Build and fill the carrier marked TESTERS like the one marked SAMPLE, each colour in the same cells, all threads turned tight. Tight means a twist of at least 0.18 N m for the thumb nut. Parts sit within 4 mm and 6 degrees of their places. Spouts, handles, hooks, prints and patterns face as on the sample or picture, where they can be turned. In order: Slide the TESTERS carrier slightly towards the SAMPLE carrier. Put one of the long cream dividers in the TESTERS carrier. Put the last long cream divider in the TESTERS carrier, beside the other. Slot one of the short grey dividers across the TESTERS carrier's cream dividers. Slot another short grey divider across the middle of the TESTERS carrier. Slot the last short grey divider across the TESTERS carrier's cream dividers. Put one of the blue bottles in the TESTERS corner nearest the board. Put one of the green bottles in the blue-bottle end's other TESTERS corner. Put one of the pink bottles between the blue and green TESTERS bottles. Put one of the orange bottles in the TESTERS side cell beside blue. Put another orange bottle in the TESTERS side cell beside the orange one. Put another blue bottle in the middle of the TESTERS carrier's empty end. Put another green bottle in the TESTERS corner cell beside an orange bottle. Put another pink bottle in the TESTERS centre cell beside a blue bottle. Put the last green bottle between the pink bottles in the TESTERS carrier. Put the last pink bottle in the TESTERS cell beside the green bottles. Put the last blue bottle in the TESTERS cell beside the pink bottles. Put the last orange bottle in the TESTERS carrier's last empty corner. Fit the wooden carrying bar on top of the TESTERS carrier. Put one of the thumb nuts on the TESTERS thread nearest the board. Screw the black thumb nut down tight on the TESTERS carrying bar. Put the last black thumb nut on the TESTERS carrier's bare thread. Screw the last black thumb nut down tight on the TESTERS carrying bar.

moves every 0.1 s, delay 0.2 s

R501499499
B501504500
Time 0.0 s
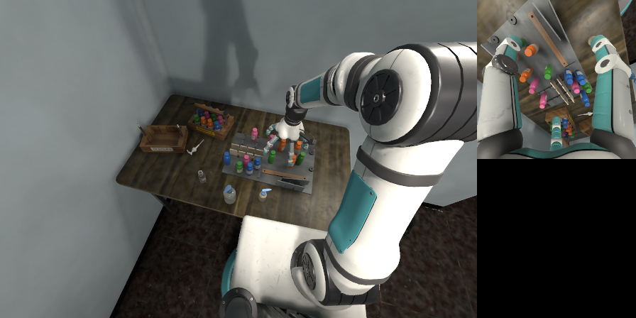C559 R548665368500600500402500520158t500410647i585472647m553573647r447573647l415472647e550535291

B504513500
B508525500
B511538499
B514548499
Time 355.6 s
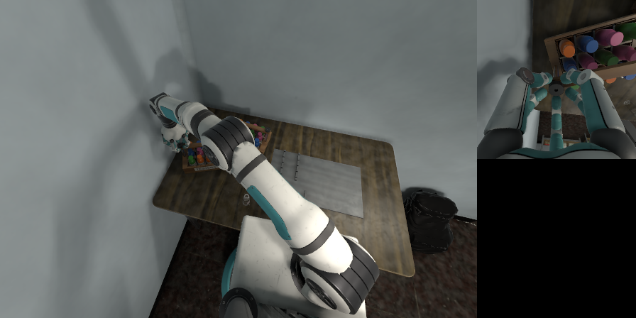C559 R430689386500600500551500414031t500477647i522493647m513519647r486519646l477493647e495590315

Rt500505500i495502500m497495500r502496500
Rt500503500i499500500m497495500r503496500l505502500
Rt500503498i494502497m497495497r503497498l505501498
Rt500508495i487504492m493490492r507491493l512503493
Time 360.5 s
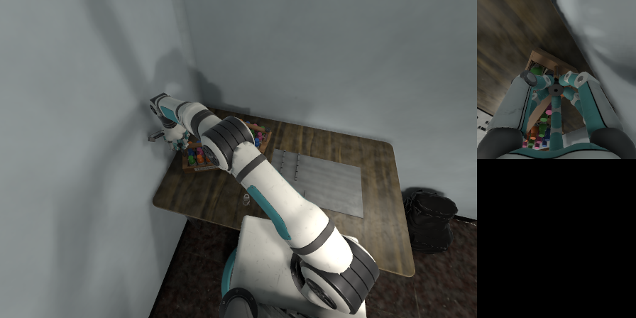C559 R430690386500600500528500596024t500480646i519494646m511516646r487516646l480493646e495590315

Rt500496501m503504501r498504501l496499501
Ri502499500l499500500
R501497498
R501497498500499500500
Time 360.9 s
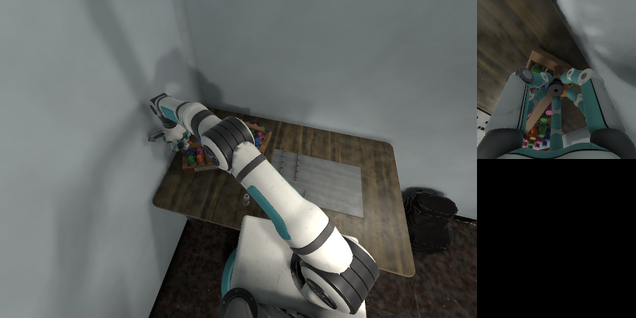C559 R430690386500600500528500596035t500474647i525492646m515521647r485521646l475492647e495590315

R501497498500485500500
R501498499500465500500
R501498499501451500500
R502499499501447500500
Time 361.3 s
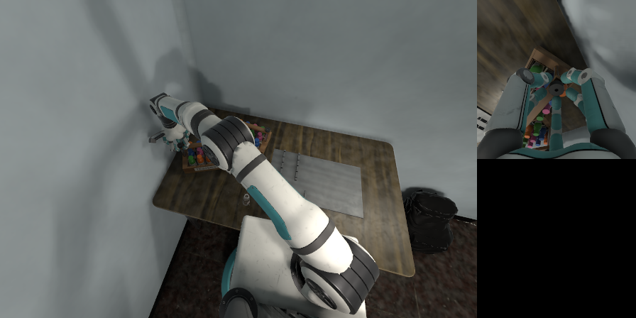C559 R430689386500600500504500600036t500474647i525492646m515521647r485521646l475492646e495590315

R501498498500447500500
R501498499500447500500
R501498499500446500500
R501499499500446500500
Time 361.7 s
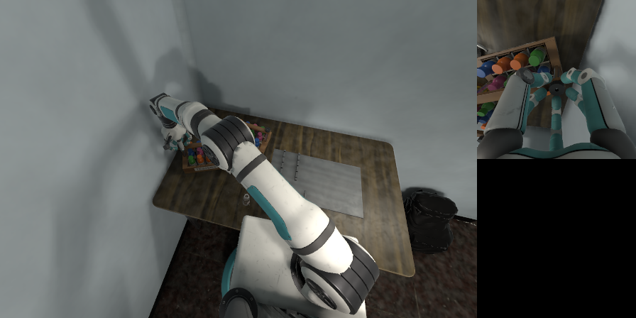C559 R430689386500600500432500574036t500474647i525492646m515521647r485521646l475492646e495589315

R501499499500446500500
R501499498500447500500
R501498498500447500500
R501498498500446500500
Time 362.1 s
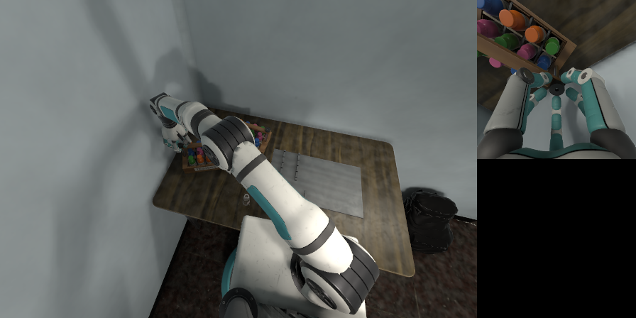C559 R430689386500600500400500503036t500474647i525492646m515521647r485521646l475492646e495590315

R501499499500446500500
R501499499500447500500
R501499499500447500500
R501499498500446500500
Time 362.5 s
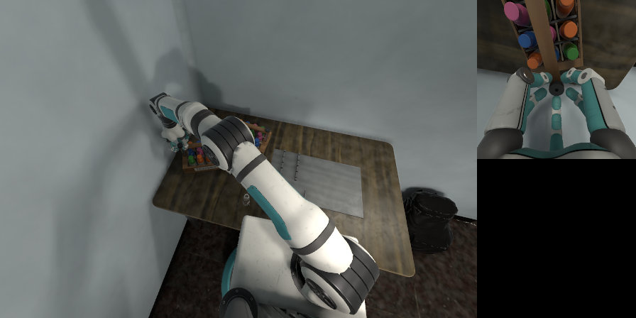C559 R430689386500600500421500439036t500474647i525492646m515521647r485521646l475492646e495590315

R501499498500446501500
R501498498500447501500
R501498499501447500500
R501499499501447500500
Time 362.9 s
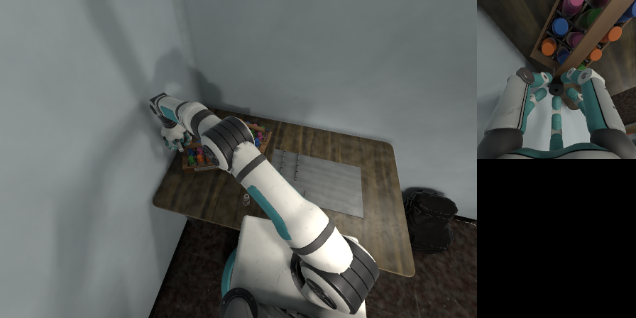C559 R430689386500600499498499400036t500474647i525492646m515521647r485521646l475492646e495590315

R501499499500460500500
R501498499500481500500
hold
hold
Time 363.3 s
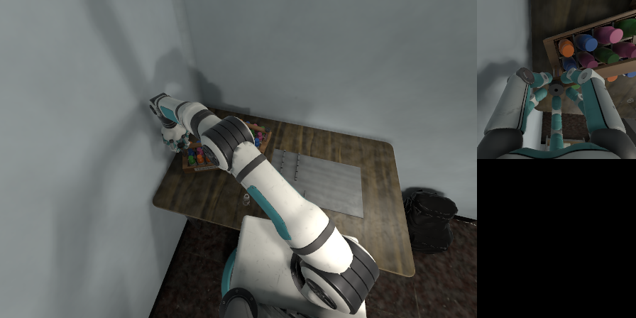C559 R430689386500600500551500414036t500474647i525492646m515521647r485521646l475492646e495590315

Rt500501500m499499500l499500500
Rt500504500i497501500m497496500r502497500l503501500
Rt500505500i496502500m497495500r503496500l504501500
Rt500505500i496502500m497495499
Rt500505500i495502500m496495499r503496500l504501500
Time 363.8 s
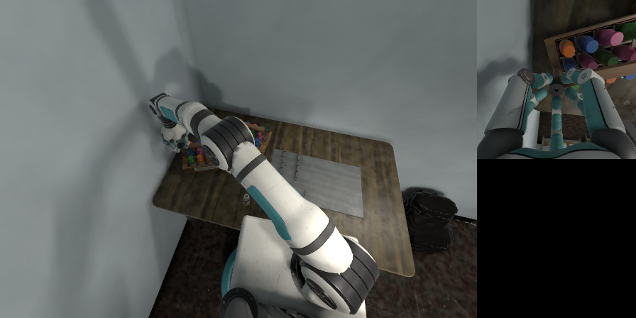C559 R430689386500600500551500414030t500478647i523493647m513518647r486519647l477492646e495590315

Rt500505500i495501500m497495500r503496500l504502500
Rt500501500i495501500m499500500r503496500l504502500
Rt500500499i499500500m500500499r500500499l504502500
Rt500505497i495502497m496494496r504495496l505501497
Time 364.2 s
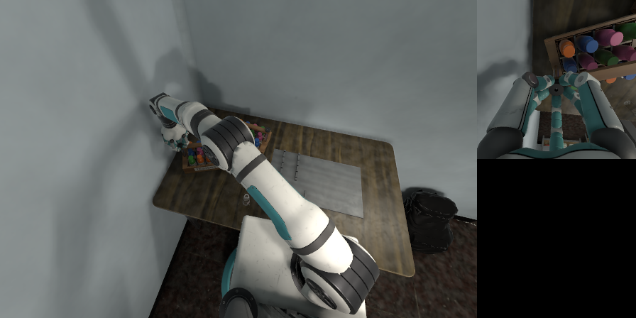C559 R430689386500600500551500414023t500481648i519494647m511515648r488516648l481494647e495590315

Rt500511495i488504493m491488493r508489493l511503494
Rt500512495i486504492m490487492r509488493l512504493
R501499499t500510495i487504493m491488493
R501500499t500510495
R501500498500514500500l512503494
R501500498500535500500
